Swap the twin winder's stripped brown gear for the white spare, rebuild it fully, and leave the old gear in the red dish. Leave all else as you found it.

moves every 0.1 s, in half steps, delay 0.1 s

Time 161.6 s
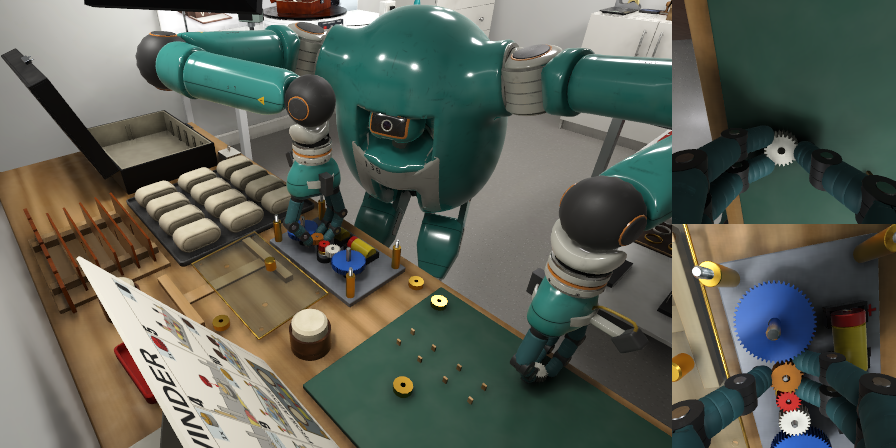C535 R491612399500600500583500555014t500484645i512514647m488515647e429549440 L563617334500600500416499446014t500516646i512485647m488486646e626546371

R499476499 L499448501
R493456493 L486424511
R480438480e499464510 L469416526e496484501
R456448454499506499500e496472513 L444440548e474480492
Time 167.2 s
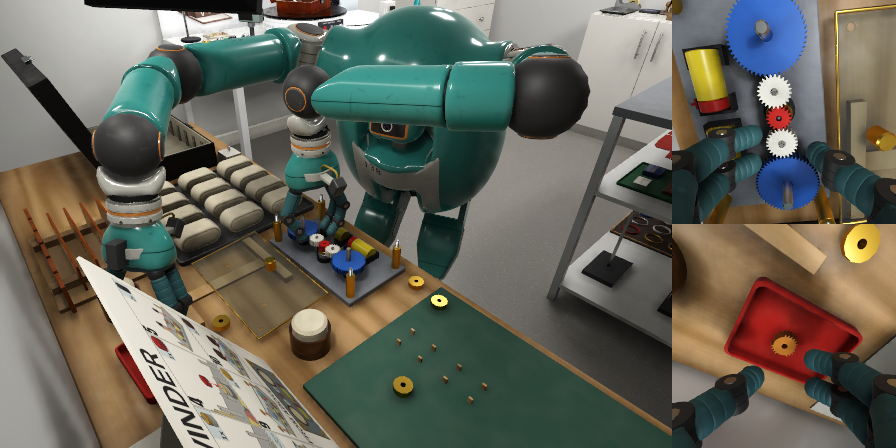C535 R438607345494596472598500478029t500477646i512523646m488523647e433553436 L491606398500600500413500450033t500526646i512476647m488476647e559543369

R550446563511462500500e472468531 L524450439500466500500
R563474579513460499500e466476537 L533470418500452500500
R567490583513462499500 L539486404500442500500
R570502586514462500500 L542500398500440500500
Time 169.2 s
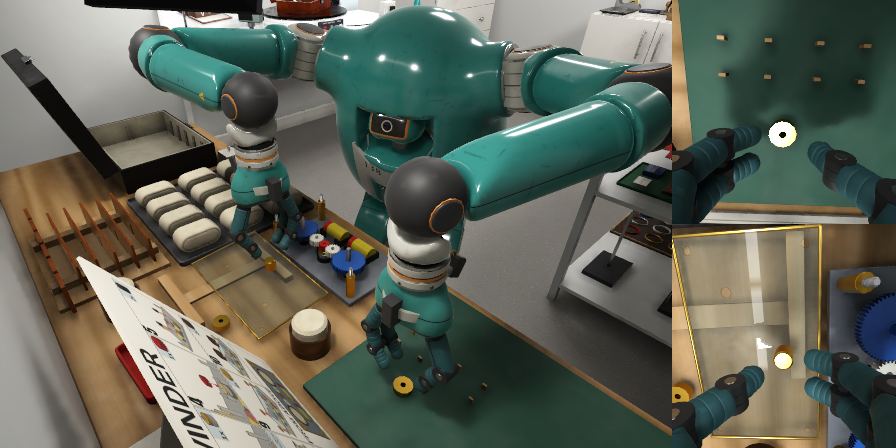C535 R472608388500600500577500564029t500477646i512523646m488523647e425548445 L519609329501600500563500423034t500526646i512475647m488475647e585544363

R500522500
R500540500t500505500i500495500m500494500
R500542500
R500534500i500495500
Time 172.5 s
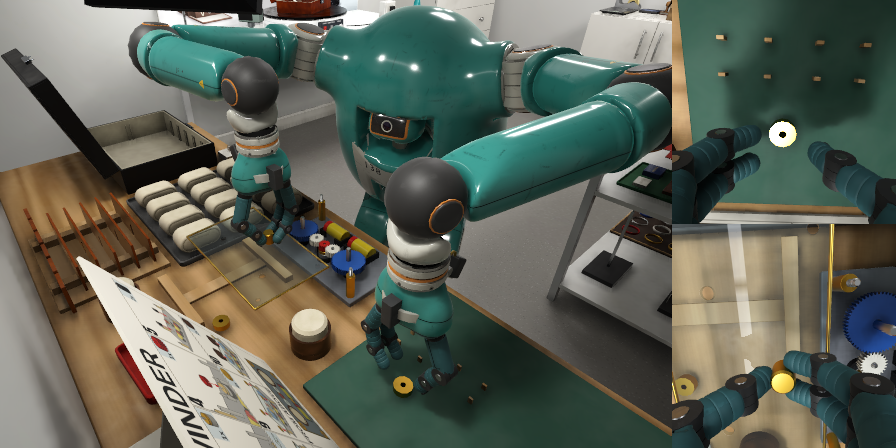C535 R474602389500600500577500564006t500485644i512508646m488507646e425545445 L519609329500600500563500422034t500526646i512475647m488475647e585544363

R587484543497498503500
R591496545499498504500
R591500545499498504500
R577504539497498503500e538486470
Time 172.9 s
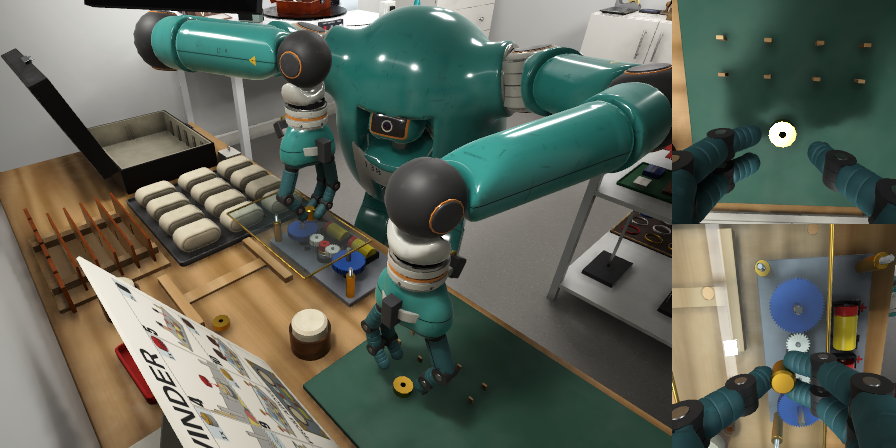C535 R492598398498600498576502565006t500485644i512508646m488507646e431541440 L519609329501600500563500422034t500526646i512475647m488475647e585544363

R555510529497498503500e531490477
R533512515e521496484
hold
R501500501
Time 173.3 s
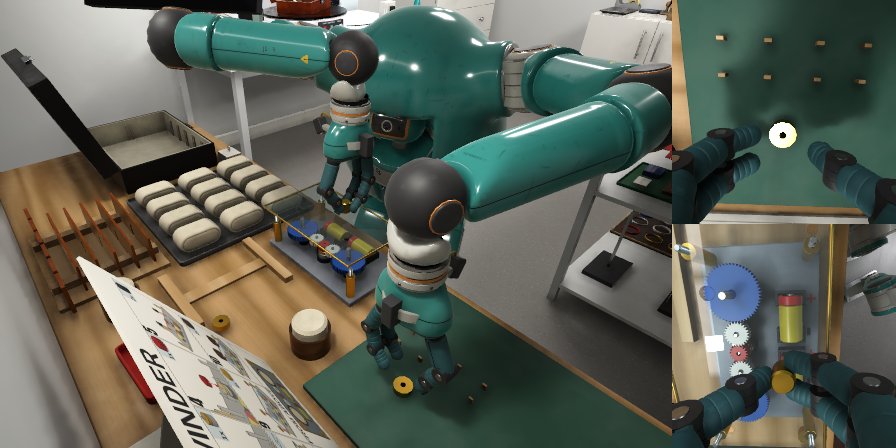C535 R505600404496600497575505566006t500485644i512508646m488507646e438539435 L519609329501600500563500422034t500526646i512475647m488475647e585544363

hold
hold
R501502499
R500506497
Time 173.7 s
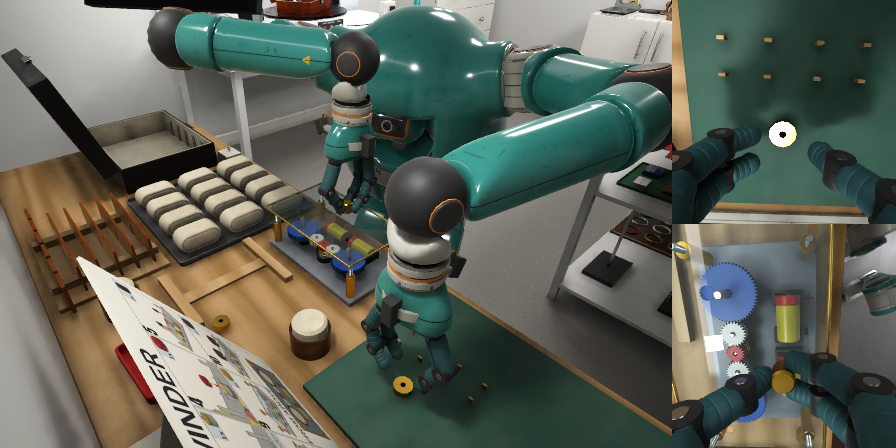C535 R505600404496600497575505566006t500485644i512508646m488507646e438539435 L519609329500600500563500422034t500526646i512475647m488475647e585544363

R500510497501500499500
R500510500
R500510500
R500510500
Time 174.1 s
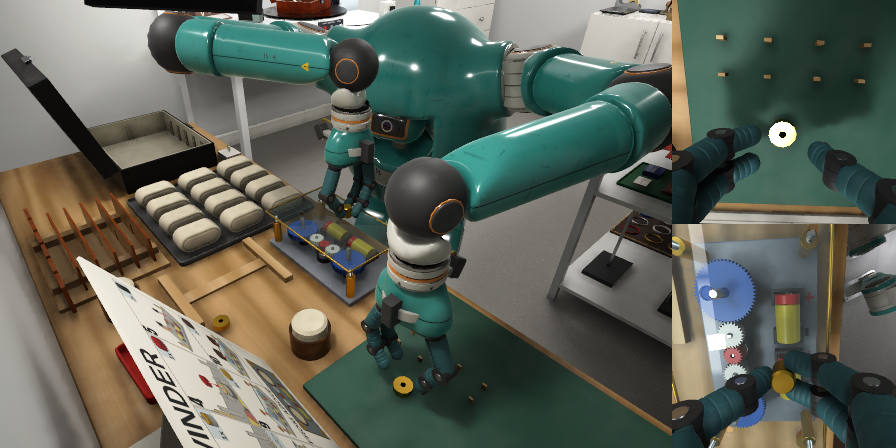C535 R505602404497600498575504566006t500485644i512508646m488507646e438541434 L519609329500600500563500422034t500526646i512475647m488475647e585544363

R500512500
R500514500
R500514500
R500512500
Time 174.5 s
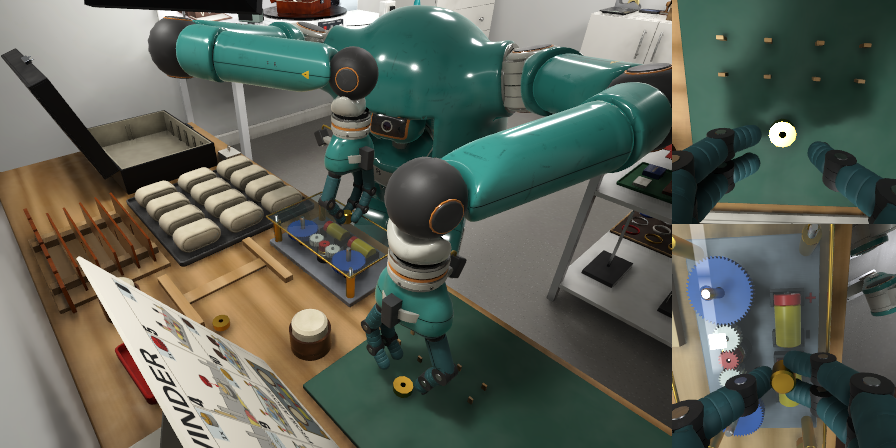C535 R505605404497600498575504566006t500485644i512508646m488507646e438542434 L519609329500600500563500422034t500526646i512475647m488475647e585544363

R500508500
R500504500
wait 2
Rt500519491i500484492m500484492
Rt500506498i500495498m500495498
Rt500499500i500501500m500501500
Rt500498500i500502500m500502500
Rt500497500i500503500m500503500
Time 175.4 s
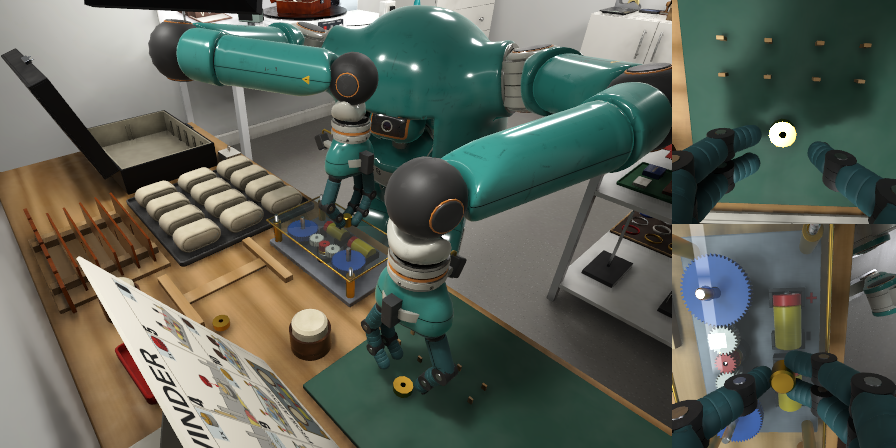C535 R505606404497600498575504566008t500483644i512509646m488509646e438543434 L519609329500600500563500422034t500526646i512475647m488475647e585544363

Rt500496500i500505500m500505500
Rt500488500i500516500m500517500
Rt500491501i500519500m500519500
Rt500496501i500518500m500519500
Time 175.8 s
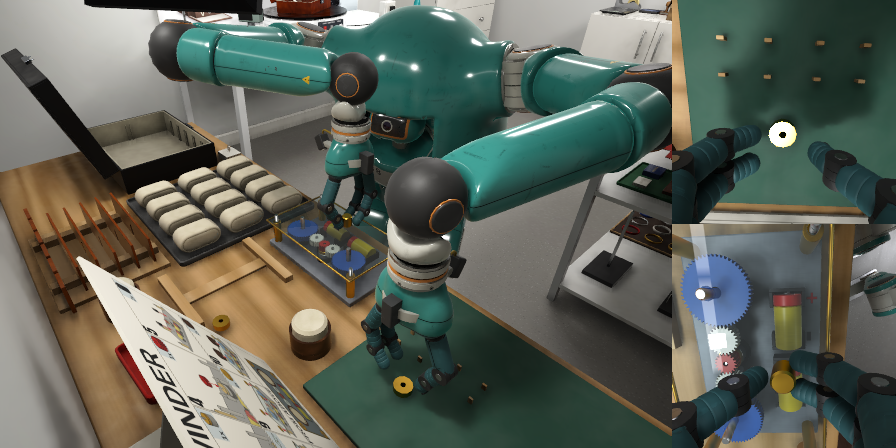C535 R505607404497600497575504566019t500478644i512514646m488514646e438543434 L519609329500600500563500422034t500526646i512475647m488475647e585544363

Ri500514500m500514500
hold
Ri500505501m500505501
Ri500501501m500501501
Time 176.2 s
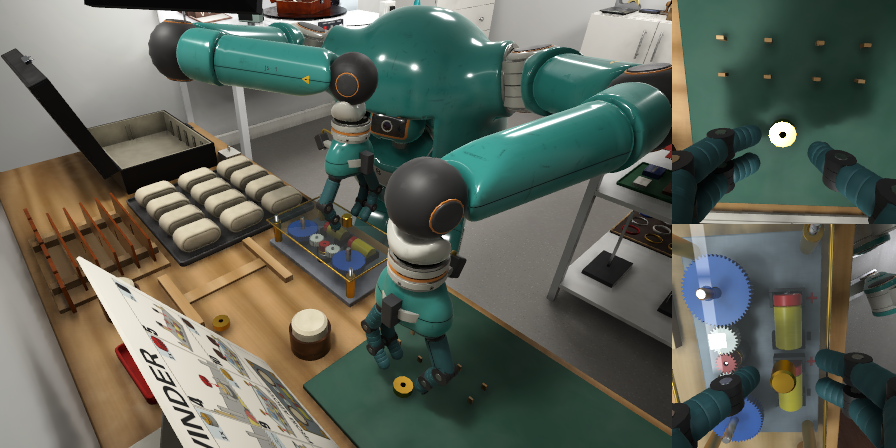C535 R505606404497600498575504566041t500474645i512532645m488532645e438543434 L519609329500600500563500422034t500526646i512475647m488475647e585544363

Ri500499501m500499501
R500496500i500498501m500498501
R501476499501500501500i500497501m500497501
R510458493i500495501m500495501
R532456473501500499500i500495500m500495500
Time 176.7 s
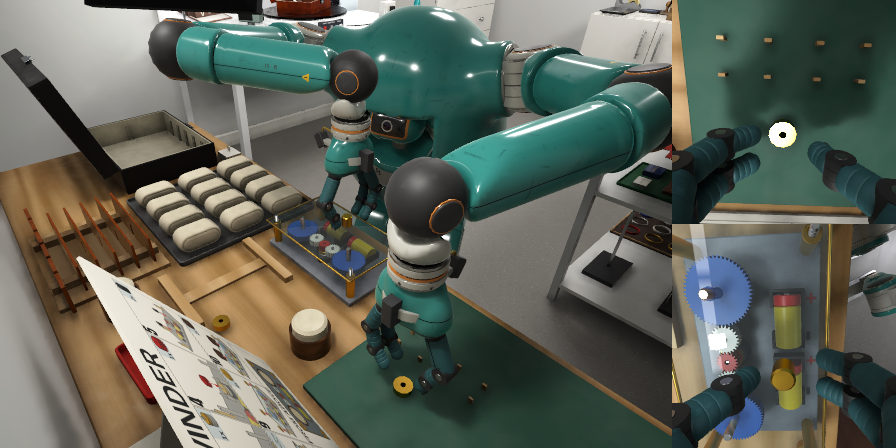C535 R505604404497600498575504566040t500474645i512531647m488531647e438542434 L519609329500600500563500422034t500526646i512475647m488475647e585544363

R555466450500502497500i500496500m500496500
R572480436500502497500e575488459
R579494432501502499500m500498500
R580508430501502499500
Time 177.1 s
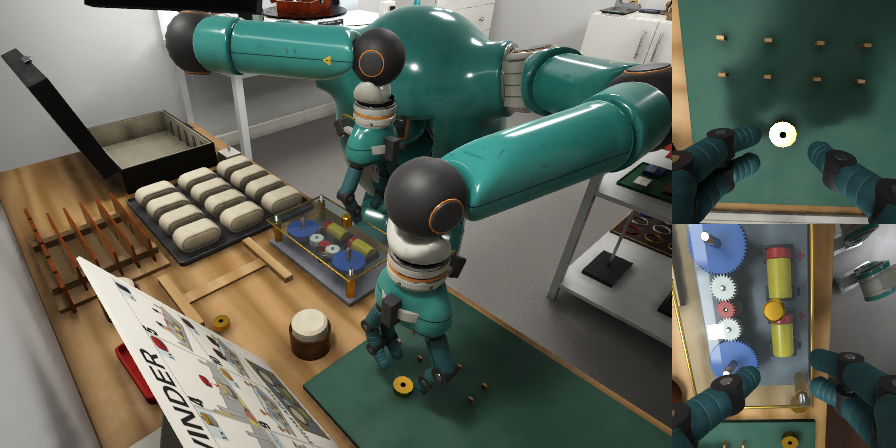C535 R515597394498600499576502565035t500474645i512526647m488526647e449539427 L519609329501600500563500422034t500526646i512475647m488475647e585544363

R573526434
R553548449499502499500
R532566467499502499500
R514566486500502497500e515536490
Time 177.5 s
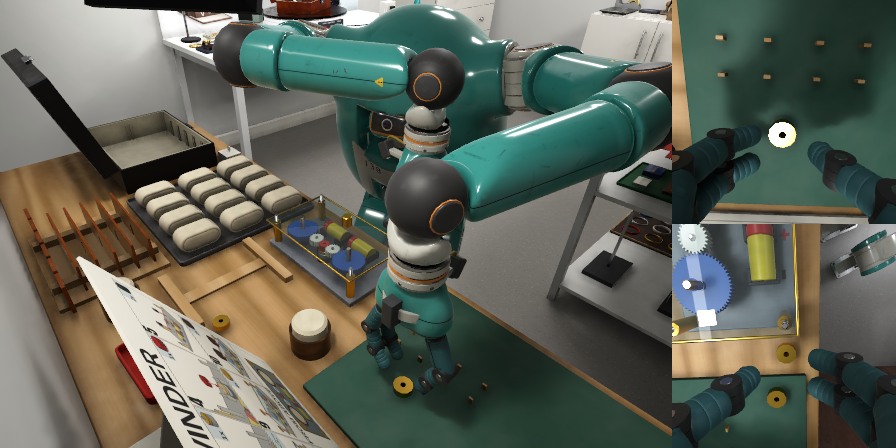C535 R530602381498600500577501564034t500474645i512526647m488525647e467543420 L519609329500600500563500422034t500526646i512475647m488475647e585544363

R504550496500502497500e500522497
R500526500
R500508500
hold
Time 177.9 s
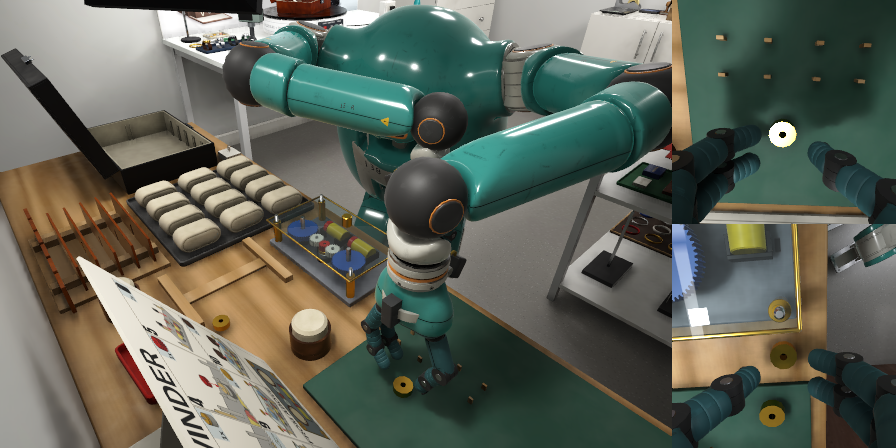C535 R532613379500600501577500563034t500474645i512526647m488525647e469549418 L519609329500600500563500422034t500526646i512475647m488475647e585544363

hold
R497518500 L500518503
R497536500t500504500i500495500m500495500 L500536503t500494500i500505500m500505500
R499542501t500505500i500494500 L501540501i500506500
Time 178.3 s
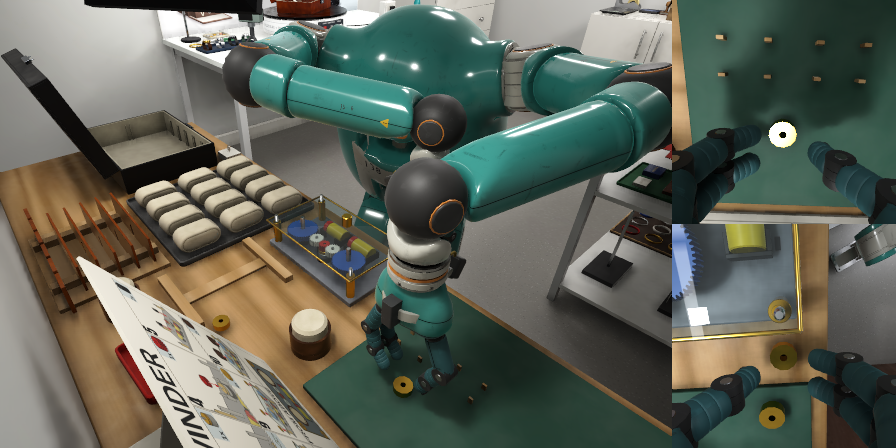C535 R532614379500600500577500563034t500474645i512526647m488525647e469550418 L519610330500600500563500422034t500526646i512475647m488475647e585545363

R500532500t500505500m500494500 L500532500t500493500i500506500m500505500
R500518500t500505500i500494500m500494500 L500518500t500493500i500506500m500506500
Rt500505500i500494500m500494500 L500506500t500493500i500506500m500505500
Rt500505500i500494500m500494500 Lt500493500i500506500m500505500
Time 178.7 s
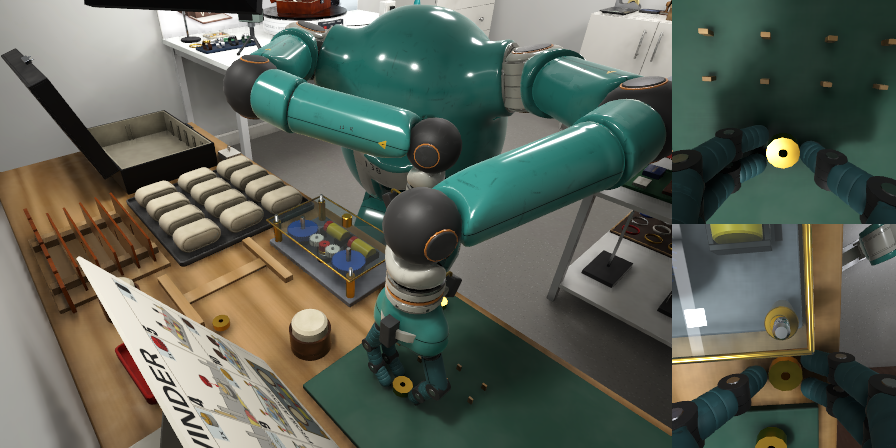C535 R532621379500600500577500563023t500479645i512520647m488519647e469554418 L519617330501600500563500422021t500519646i512481647m488480647e585548362

Rt500505500i500494500m500494500 Lt500498499i500503499m500501499
Rt500500499i500499500m500497500 Lt500494497i500504498m500505498
Rt500505498i500496498m500497498 Lt500489495i500508497m500508497
Rt500509496i500493497m500494497 L500502500t500486494i500510496m500510497
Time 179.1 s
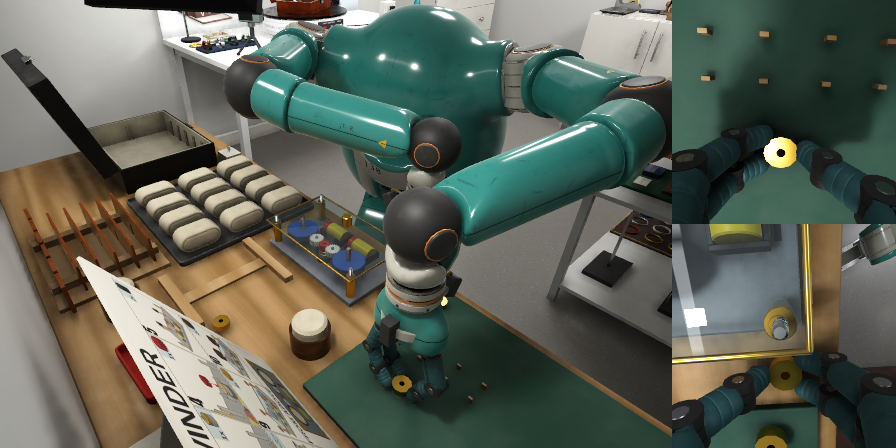C535 R532621379500600500577500563017t500482646i512516647m488515647e469554418 L519617330500600500563499422017t500517646i512484647m488482647e585548362

Rt500513495i500490496m500491496
R500498500i500491497m500492497 L500496500
R500478500 L500474500
R500450500500496500500 L500446500
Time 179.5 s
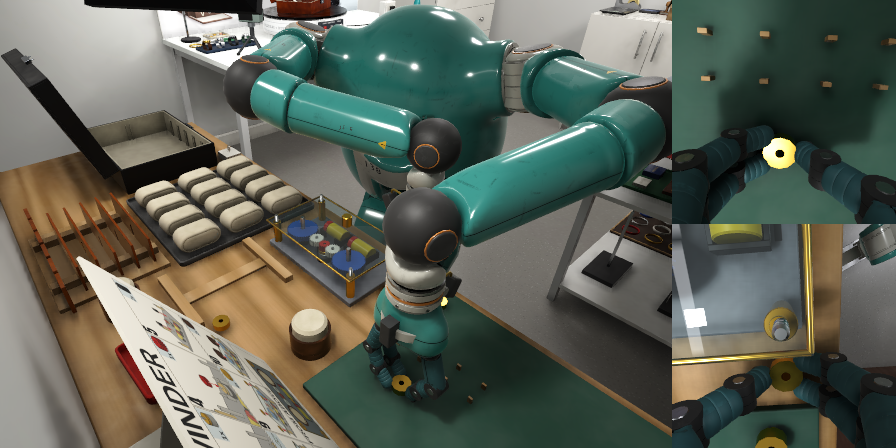C535 R532621379500600500577500563014t500483645i512515646m488514646e469554418 L519617330501600500563500422014t500515645i512485647m488483647e585548362

R499424501499488499500t500511496 L497416506
R497408506499480499500e496446507 L493402516
R480410526500476500500e475444514 L481416548
R461424548500476500500e449456523 L469446585501502501500e501480504
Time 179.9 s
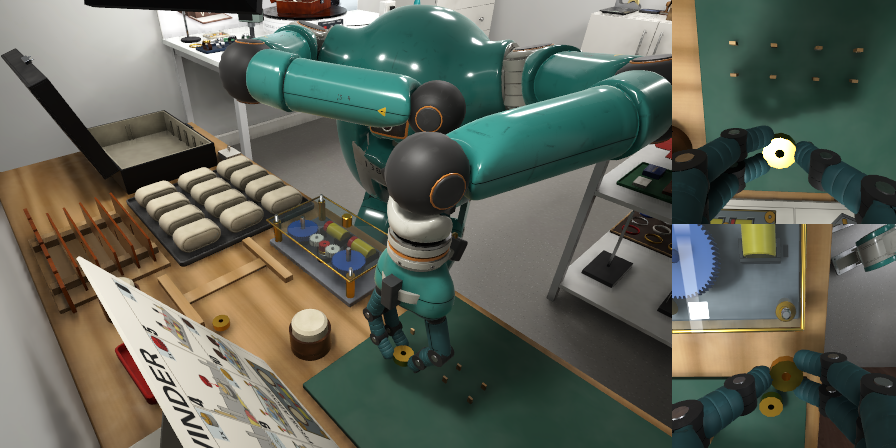C535 R532606380501600500572500569014t500483645i512515647m488514646e468546419 L519601331500600500563500422014t500515645i512485647m488483647e586541363

R441454568500478500500e424474532 L461472608e493472507
R431480581500478500500e411488539 L460490612
R427498585501476501500e410500543 L463500612501500499500
R427500585501476501500e413502549 L465502603
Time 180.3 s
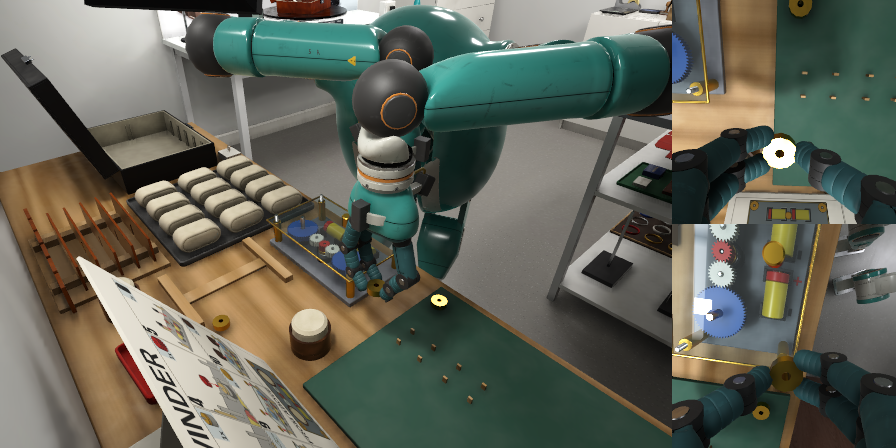C535 R521596393501600499559500581014t500484645i512515647m488514646e453540425 L511593352500600499562500422014t500515645i512485647m488483647e585534365

R428502587501478501500e418498554 L472504582501502499500
R428502587501478501500 L479506558
R431502581503478500500 L489504531
R437502573503478500500 L496502510
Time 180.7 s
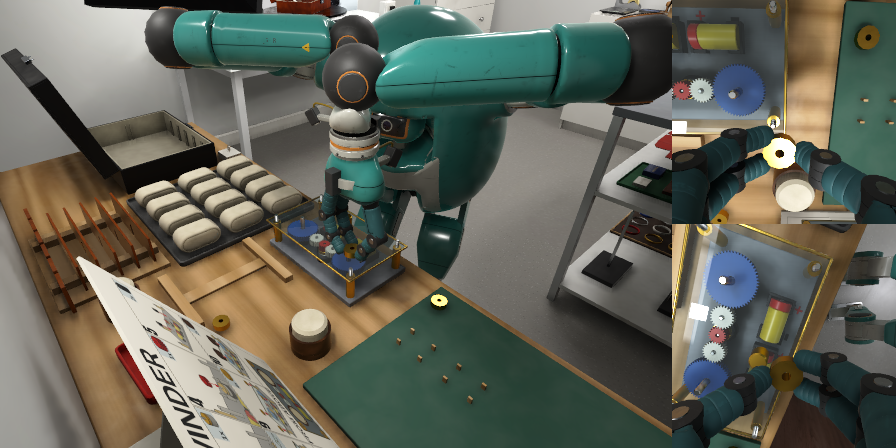C535 R505595412500600499544501590014t500484645i512515647m488514646e435539437 L505594370500600499561499421014t500515645i512485647m488483647e579532366

R451504558501476501500 L500500500501500501500
R465506544501478501500
R482504521500486500500
hold
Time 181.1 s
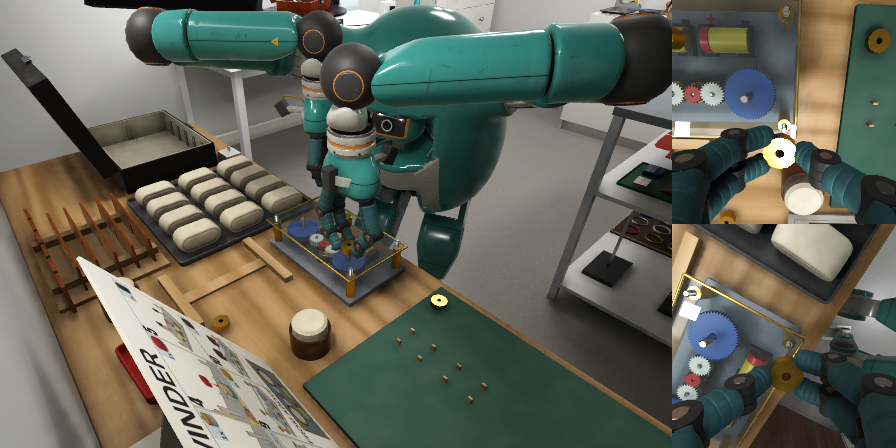C535 R494596425500600500528500596014t500484645i512515647m488514646e423541449 L504594371500600500561500421014t500515645i512485647m488483647e579532366

R500500500
hold
R500500500501492501500 L500502500500496500500
R501508499501452501500e499506496 L501516499500476500500
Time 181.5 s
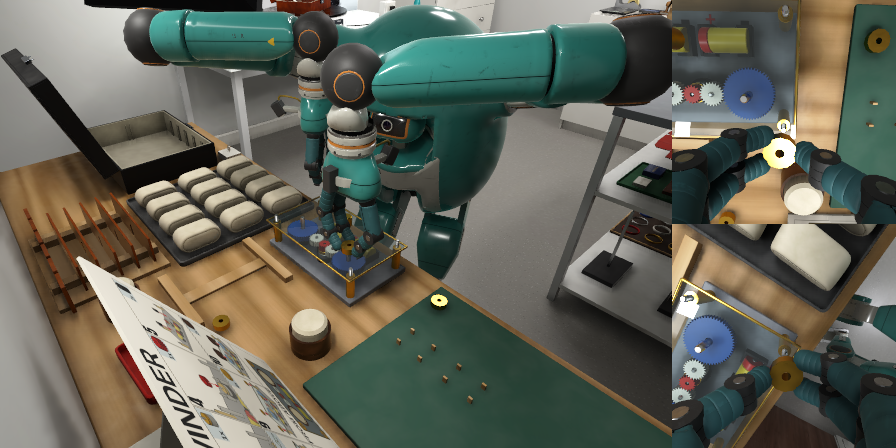C535 R493596426500600500526500597014t500484645i512515647m488514646e422542450 L505594371500600500562500421014t500515645i512485647m488483647e579532366

R504518499500410500500e501520490 L504530499500452500500
R506526500500388500500e499532490 L504534499500440500500
R503526500500382500500e501532490 L503530500500444500500
R501522499500382500500e499530493 L501526501499464499500
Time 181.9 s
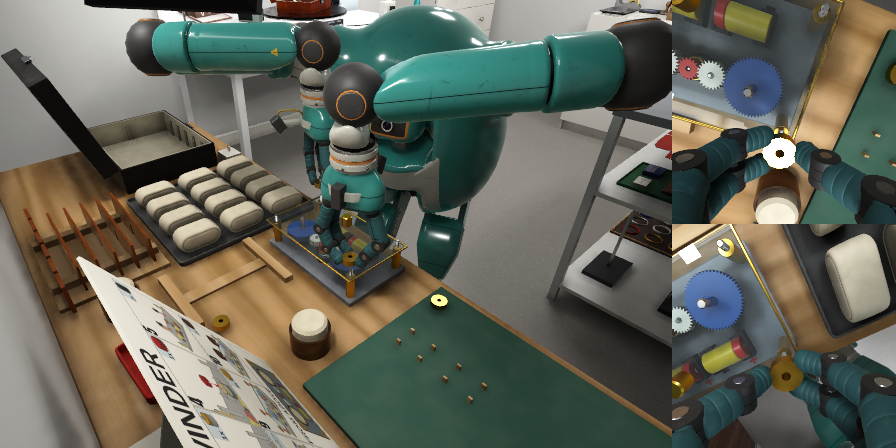C535 R494601426500600500461500592014t500484645i512515647m488514646e423545448 L505600371500600500585500447014t500515645i512485647m488483647e579534366

R500518500500390500500e500528494 L501522501
R500518500500430500500 L500512500
R500520500499474499500
R500514500
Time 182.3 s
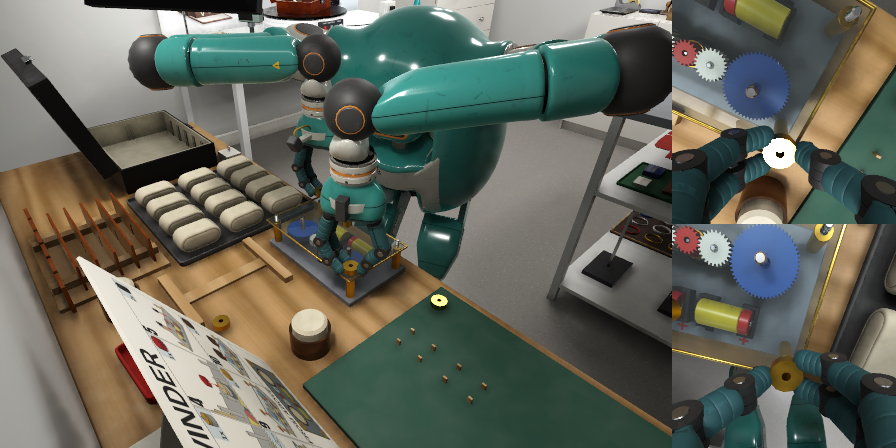C535 R494605426500600500414500551014t500484645i512515647m488514646e423551447 L505604371500600500590500456014t500515645i512485647m488483646e579535366

R500504500500500500500
hold
hold
R499502499500550500500t500513495i500489495m500490496 L499502499501548501500t500486495i500512496m500512496
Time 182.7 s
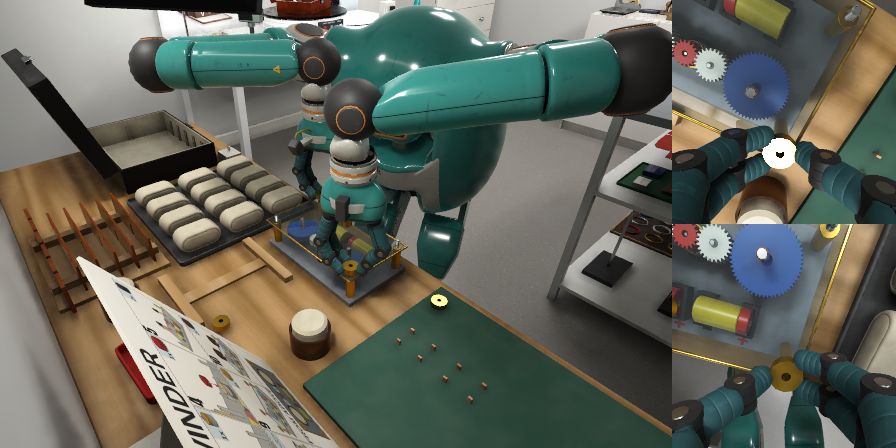C535 R494606426500600500414500550014t500483645i512515647m488514646e423552447 L505604371500600500590500456014t500515645i512485647m488483646e579535366

R499502499500598500500i500488495 L499502499501598501500t500486494i500512495
R499502499500616500500e500488503 L499502499500618500500
R499500499500616500500t500514494i500489496 L499502499500620500500t500485494
R499500499500618500500 L499502499500620500500e497512497
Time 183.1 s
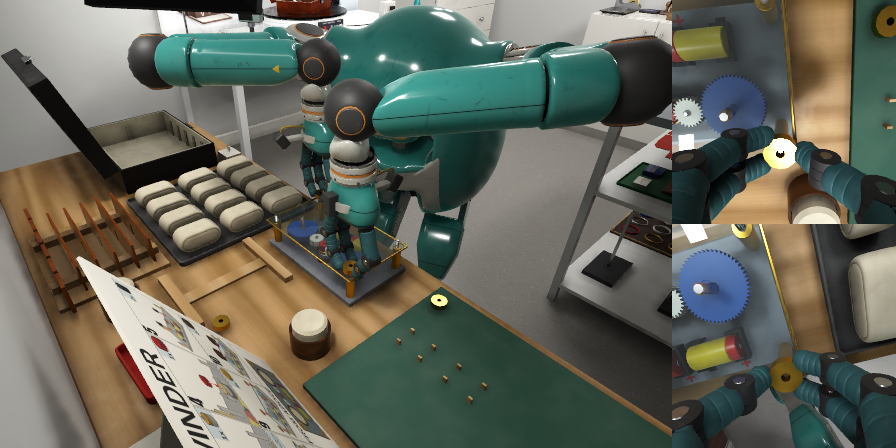C535 R494606426500600500464500593013t500483645i512514646m488514646e422551447 L505604371500600500542500409014t500515645i512485646m488484646e579537365

R499502499500618500500 L497502500500620500500
R499500499500618500500e497482506 L497502500500618500500
R499500499500618500500 L497502500500618500500
R499502499500618500500 L499502501500620500500
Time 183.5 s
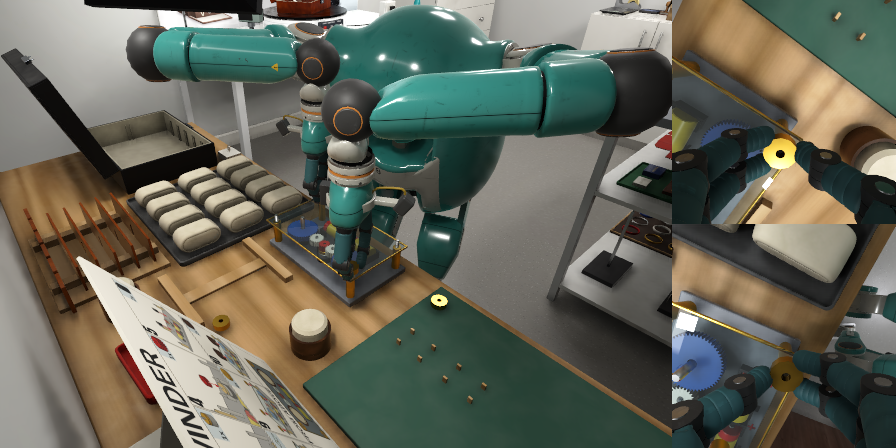C535 R494606426500600500548500588013t500484645i512514646m488514646e422548448 L504604371500600500458500409014t500515645i512485646m488484646e579540364

R499500499500618500500 L497502503501620499500
R499500501500618500500e500484503 L497502503503620500500e497508497
R499500501500618500500 L499502501501620501500
R500500500500618500500 L500502503501620501500
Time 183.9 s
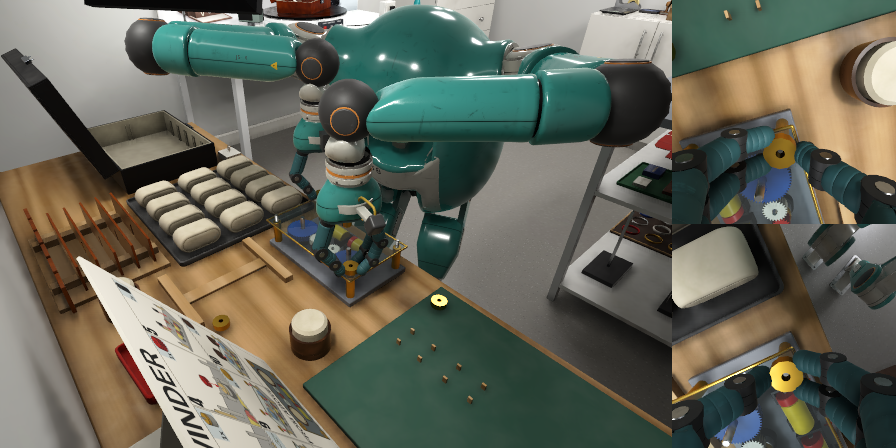C535 R493606426500600500598500520013t500484645i512514646m488514646e422545449 L504604371500600500403500475014t500515646i512485646m488484646e578543364

R500500500500618500500e503482503 L500502503500620500500
R500500500500618500500 L500502503501620501500
R500500500500618500500 L500502503501618501500
R500500500500618500500 L500502503501618501500e504504499
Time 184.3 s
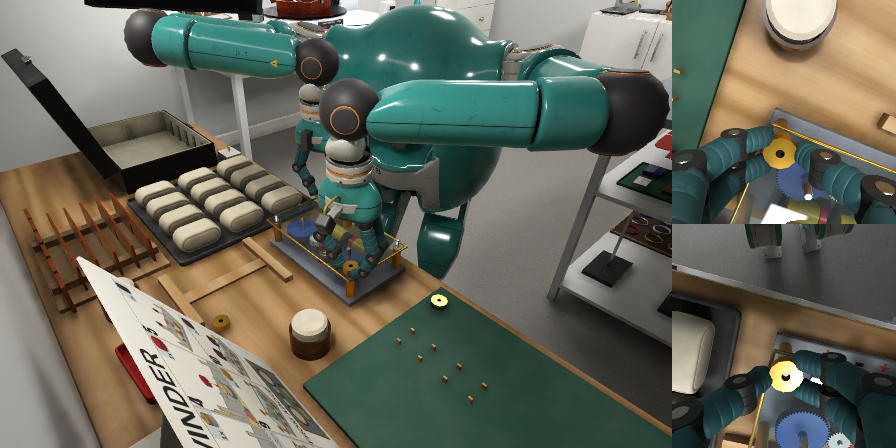C535 R493606426500600500578500438013t500484645i512514646m488514646e423542449 L504604371500600500419500559014t500515646i512485646m488484646e578545363

R500500500500618500500 L501502501500620500500
R501500499500618500500e503480503 L501502501501620501500
R501500499500618500500 L501502501501620501500
R501500499500618500500 L501502501501620501500
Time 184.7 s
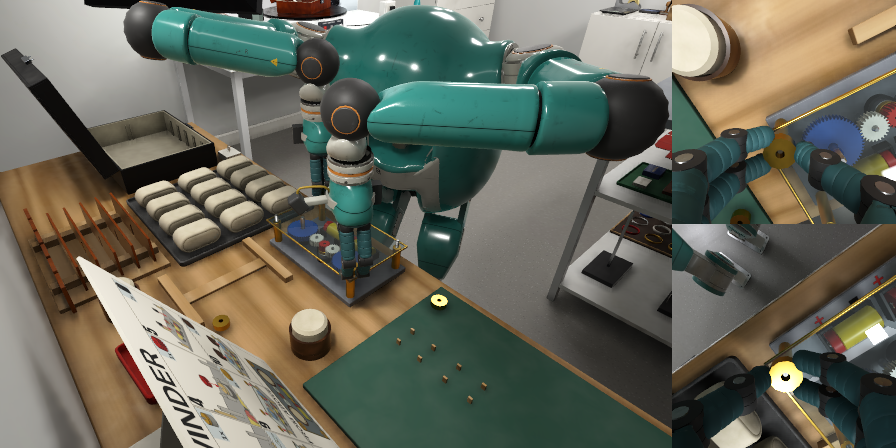C535 R493606426500600500503500400013t500483645i512514646m488514646e423539450 L505604372500600500494500600014t500515645i512485646m488484646e578547363

R501500499500618500500 L501502501500618500500
R501500499500620500500e503482503 L501502499500620500500
R501500499500618500500t500511496i500492497m500493497 L501502499503620500500t500489496i500509497m500509497
R501500499500618500500t500504499i500497499m500497499 L501502499503618500500t500496499i500503499m500503499e500502500
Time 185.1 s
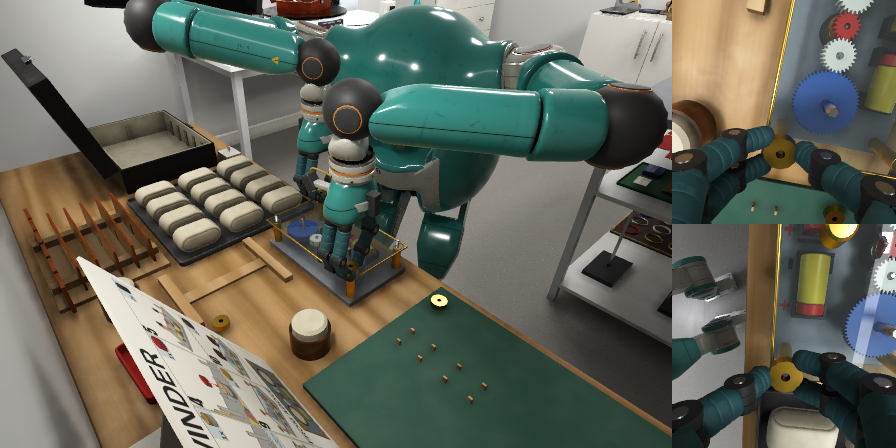C535 R494606426500600500425500434013t500483645i512514646m488514646e424536450 L505604372500600499573500568014t500515646i512485646m488484646e579549363

R501500496500610500500t500499500i500501500m500501500 L500502500501610501500t500501500i500499500m500499500
R500502497500570500500t500498500i500502500m500502500 L500502500500570500500t500502500i500498500m500498500
Rt500497500i500503500m500503500 L500502500500526500500t500503499i500496500m500497500
Rt500496500i500504500m500503500 Lt500504500i500496500m500496500
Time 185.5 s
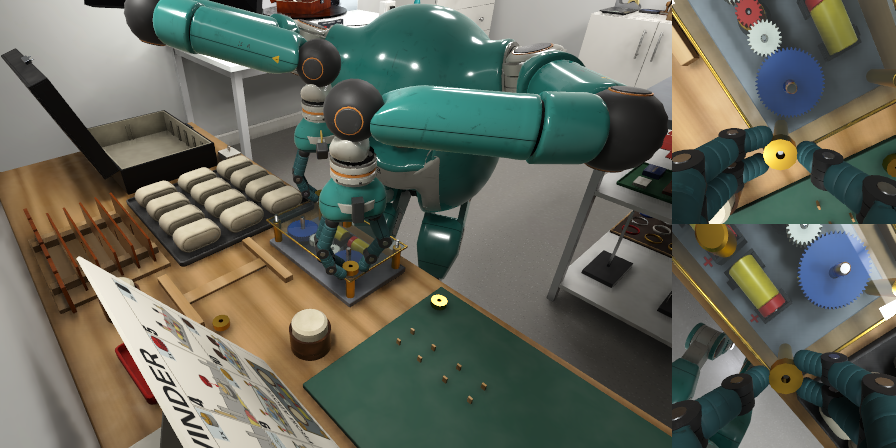C535 R494606426500600500400500491018t500481645i512516646m488516646e425533450 L505604371500600500599500511018t500518646i512483646m488481647e579550362

R501498501500492500500i500504500m500503500 L500498500500492500500t500506500i500495500m500495500
R500494500500452500500t500499500i500504500m500503500 L497494500500452500500t500504500i500497500m500497500
R497490500500408500500t500499500m500503500 L494488497500408500500m500499500
R497492500500386500500e494508503 L496490499499386499500m500501500
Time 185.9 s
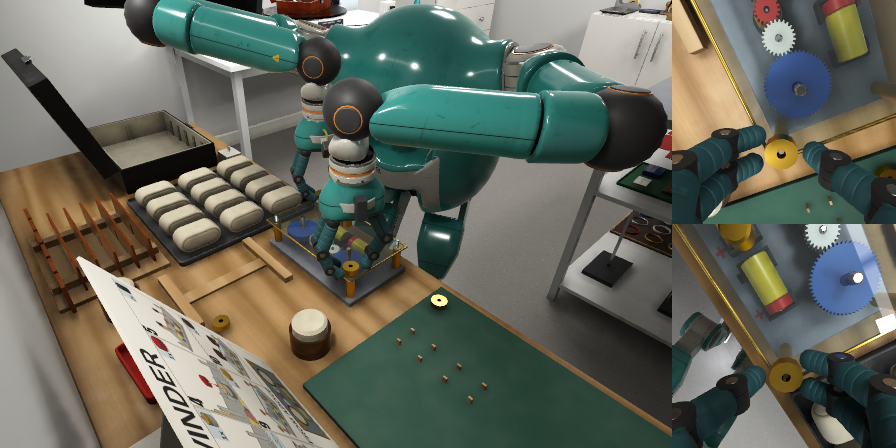C535 R494605426500600500406500467025t500478645i512520646m488520646e425533450 L505603371500600500594500534028t500523646i512479646m488477647e579550362

R500496500500382500500e497508500 L500496500499382499500e497486503
R500498500500380500500i500501500m500501500 L500500500500382500500
R500500500500380500500 L500500500499382501500
R500502500500380500500e499516496 L500502500499380499500
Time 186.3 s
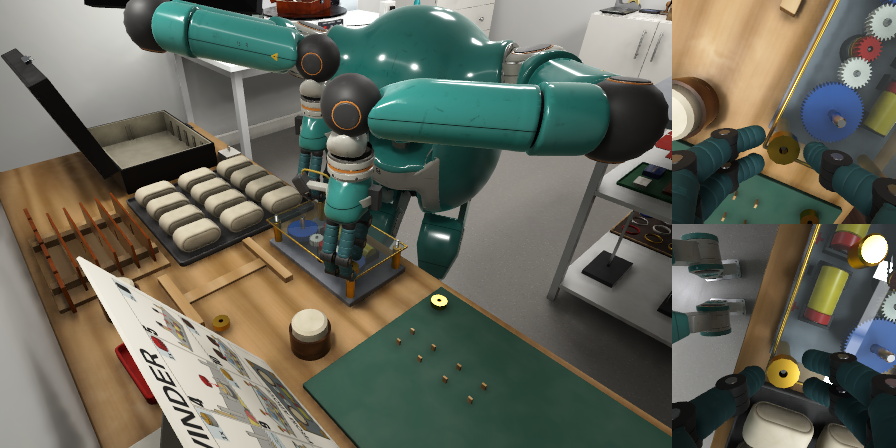C535 R494604426500600500464500407027t500477645i512521646m488521646e424536450 L505602371500600500535500594028t500523646i512479646m488478647e578548363

R500500500500380500500 L500500500499380499500
R500500500500380500500 L500500500500380500500e504486501
R500500500500382500500 L500500500500382500500
R500500500500382500500e496512499 L500500500499382499500
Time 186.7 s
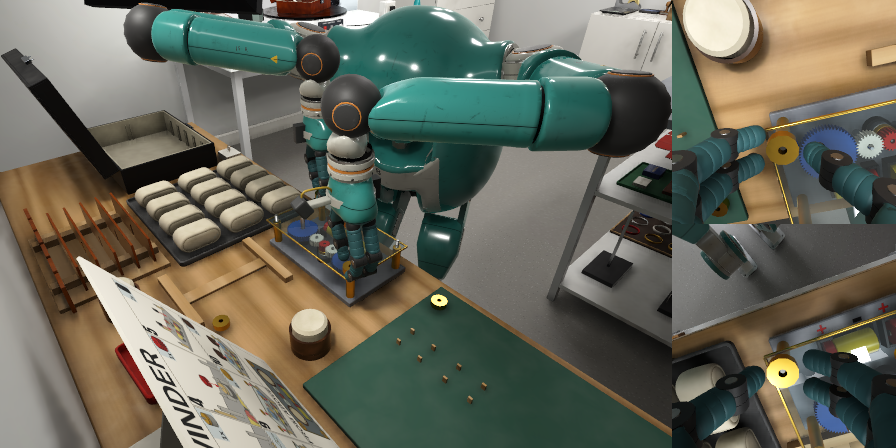C535 R494604426500600500550500413027t500477645i512522646m488522646e423540450 L505603371500600500450500586028t500523646i512479646m488478647e579546363

R500500500500380500500 L500500500499382499500
R500502500500380500500 L500500500499380499500
R500502500500380500500 L501502499500380500500
R500500500500382500500e497508497 L500498500499382501500
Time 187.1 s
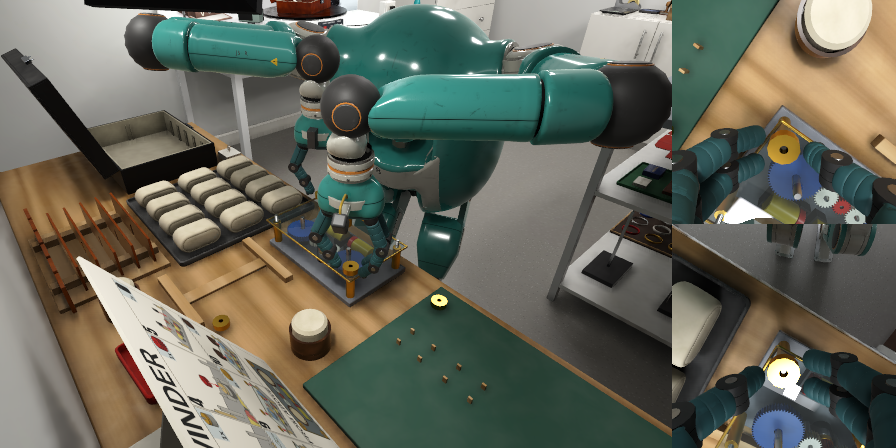C535 R494605426500600500598500483027t500477645i512522646m488522646e423543449 L505603371500600500401500517028t500523646i512479646m488478647e578543364

R500500500500382500500 L500500500499382499500e499482504
R500500500500380500500 L500500500499380499500
R500498500500380500500 L500498500499380499500
R500500500500382500500 L500500500500382500500
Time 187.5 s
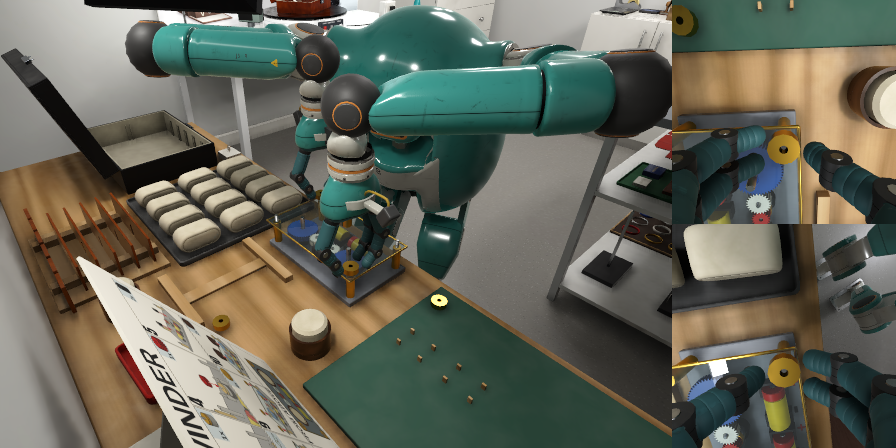C535 R494604426500600500576500565027t500477645i512522646m488522646e422546448 L504603371500600500424500435028t500523646i512479646m488478647e578540364

R500500500500382500500e500512497 L501500499500382500500
R500502500500380500500 L501502499499382499500
R500504500499380499500t500504500i500496500m500496500 L500504500499380499500t500496500i500504500m500504500
R500506500499382499500t500505500m500495500e497516500 L500506500500380500500t500495500m500505500
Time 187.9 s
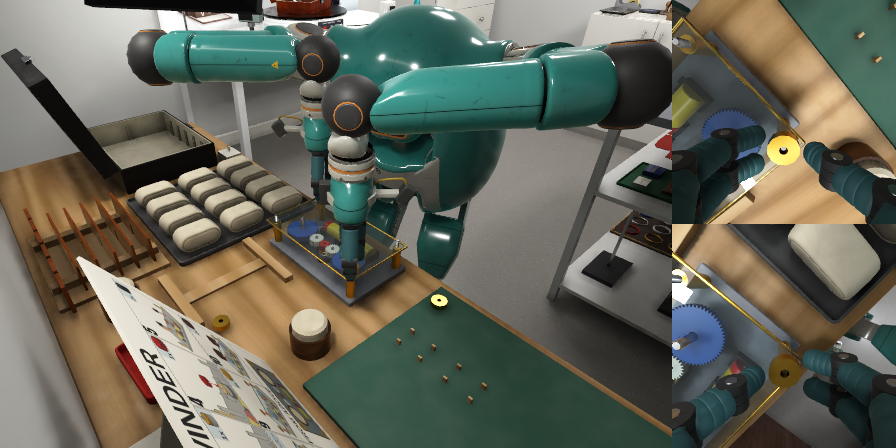C535 R494605426500600500498500600027t500477645i512522646m488522646e422549448 L505603371500600500501500400028t500523646i512479646m488478647e579538365

R500506500500390500500i500496500 L500504500500390500500t500495500i500504500m500505500e499486504
R500502500500428500500t500505500i500496500m500495500 L500502500500430500500t500495500i500504500m500505500
Rt500499500i500496500m500495500 Lt500500499i500504500m500505500
R499500501500496500500t500499500i500496500m500500501 L501500501500496500500t500500499i500504500m500505500
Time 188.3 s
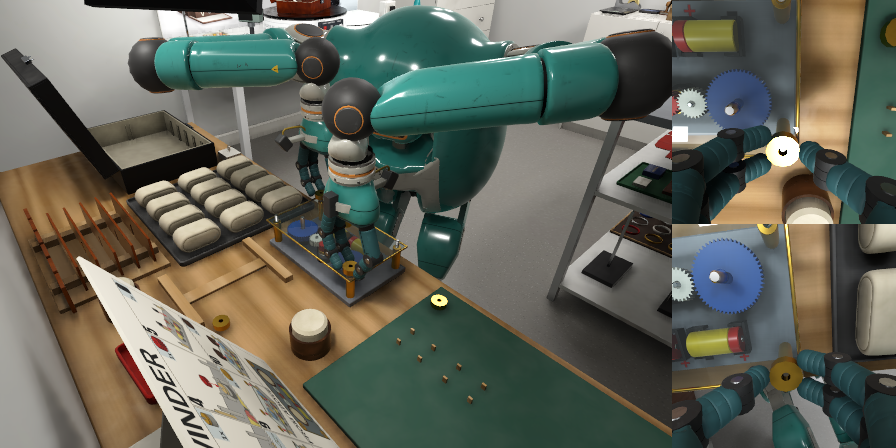C535 R494605426500600500439500579018t500481646i512517646m488517647e422553447 L504604371500600500561500421019t500519646i512483646m488484647e578536365

Rt500502499i500501500m500499500 Lt500495498i500501499m500502499
Rt500509497i500498499m500496498 Lt500488496i500504498m500505497
R500500500500508500500t500514495i500494497m500491496 L500500500500508500500t500482494i500508497m500509496
R500500500500550500500t500514495i500492497 L500500500500548500500t500478490i500515494m500516493
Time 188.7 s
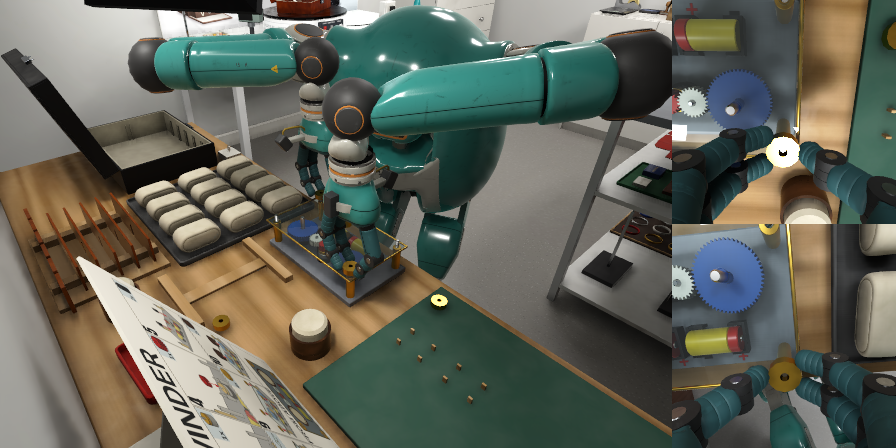C535 R494605426500600500439500579017t500481646i512516646m488516647e422553447 L505604371500600500560500420017t500518645i512484646m488485646e578536365

R499500501500594500500t500514495i500491497m500490496 L499500501500592500500
R500500503500614500500t500515494i500490497m500488496 L500500503500616500500i500516494
R501500501501618501500e501480501 L500498503500620500500t500480491e500512497
R501500501501618501500t500516493m500487495 L500498503500620500500
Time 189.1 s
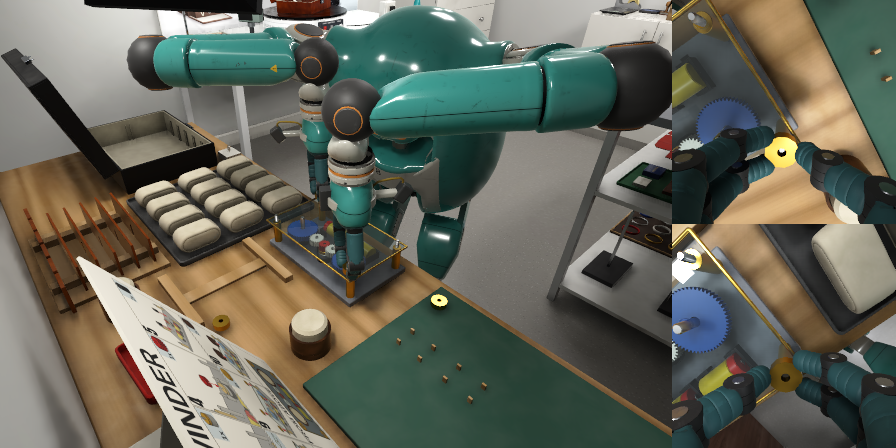C535 R493606426500600500502500600015t500482645i512514646m488515646e422551448 L504604371500600500499500400013t500516645i512485646m488486646e579539365

R501500501500620500500t500515494m500488496 L500500503501620501500
R501500501500620500500 L500500503503620500500e499508499
R503500500500620500500t500517493i500489496m500487495 L501498501500622500500
R503500500500618500500t500519492i500487495m500485494 L503498503500622500500
